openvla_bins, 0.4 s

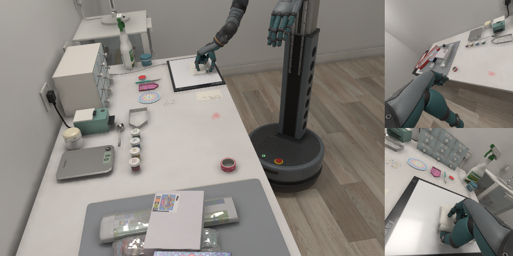R 59 -279 1587, -2 85 52, -98 -12 15, 25, tips 15 20 124, 15 77 125, 6 44 74, -10 40 66, -21 39 59. L 285 -301 1092, 9 81 58, 61 -50 61, 96, tips 15 12 123, 21 -106 124, 4 -106 125, -13 -107 122, -28 -104 102. Camera 1459, -9 -81 -58

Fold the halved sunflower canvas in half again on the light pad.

132 129 128 128 132 129 43 128 132 128 128 124 128 128 128 125 128 128 124 128 129 126 128 128 128 128 128 128 255 128 128 128 128 128 128 128 128 128 128 128 128 128 128 128
